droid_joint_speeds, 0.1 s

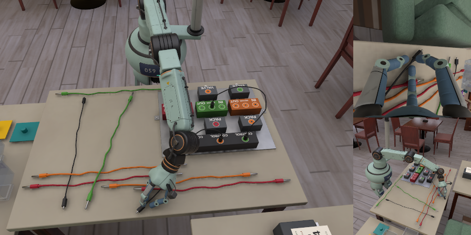R joints -13 74 36 -49 50 146, 776 41 20, 46 -46 -76, -35 -88 33, 19, tips 0 -17 147, 15 9 147, -16 9 147. Torso joints 283. Base. Camera 1131 138 884, -65 -1 -76, -3 100 1

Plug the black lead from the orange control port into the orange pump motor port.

[0.01, 0.03, -0.01, -0.01, -0.02, 0.01, 0.94, 0.000, 0.011, 0.000, 0.000, 0.000, 0.000, 0.000, 0.000, 0.000, 0.000, 0.000, 0.000, 0.00]
